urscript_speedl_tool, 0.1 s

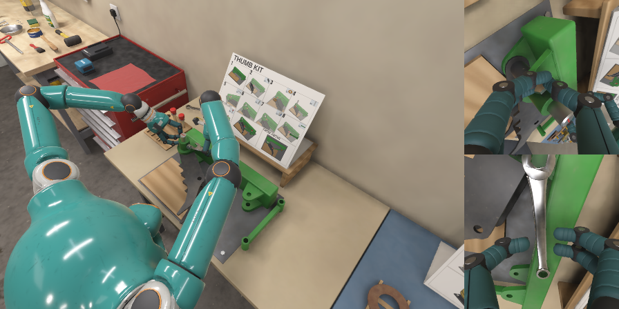R -70 764 691, 0 100 0, 46 0 89, 28, tips 0 -23 129, 12 22 131, -12 22 131. L -216 771 762, 61 79 3, 75 -60 29, 0, tips 0 10 145, 12 5 141, -12 -15 146. Base. Camera 900, 0 75 66, 100 0 0

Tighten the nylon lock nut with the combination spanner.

speedl(in_tool([0.001, 0.001, 0.055, 0.00, 0.00, 0.00]), a=5) # right
rq_move(198) # right
set_thumb([0.000, 0.000, 0.000]) # right
set_index([0.000, 0.000, 0.000]) # right
set_middle([0.000, 0.000, 0.000]) # right
speedl(in_tool([0.000, 0.000, 0.000, 0.00, 0.00, 0.00]), a=5) # left
rq_move(255) # left
set_thumb([0.000, 0.000, 0.000]) # left
set_index([0.000, 0.000, 0.000]) # left
set_middle([0.000, 0.000, 0.000]) # left
set_base([0.000, 0.000, 0.00])
